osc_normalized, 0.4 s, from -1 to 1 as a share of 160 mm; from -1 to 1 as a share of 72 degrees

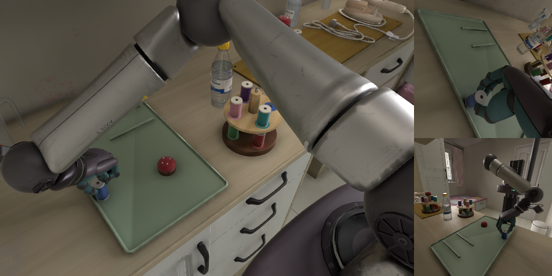R 533 195 52, 0 0 -100, 57 -82 0, 20, tips 15 30 124, 24 66 125, 7 64 125, -10 40 62, -21 40 56. Base. Camera 80 247 613, 54 -43 -72, -61 -79 2

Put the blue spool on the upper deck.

[-0.027, -0.159, 0.191, 0.000, 0.000, 0.000, 0.88, 0.000, 0.000, 0.000, 0.000, 0.000, 0.000, 0.000, 0.000, 0.000, 0.001, 0.000, -0.016, -0.003, -0.001, -0.010, 0.000, 0.000, 0.000]
